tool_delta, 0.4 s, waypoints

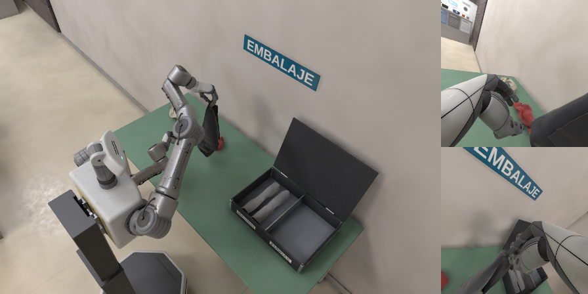R -29 1085 1281, 21 98 0, 98 -21 1, 0, tips 19 49 131, 25 62 135, 7 59 134, -11 56 131. L -193 1362 1281, 76 50 42, 48 1 -88, 42, tips 14 -22 134, 25 -79 135, 7 -80 135, -12 -80 132. Base. Camera 1603, 2 75 67, 100 -2 0

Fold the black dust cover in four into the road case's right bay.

R500499500t501518492i497485494m499495497r500500500 L500500500500500500499t500500500i500501500m500500500r500501500 B500500500
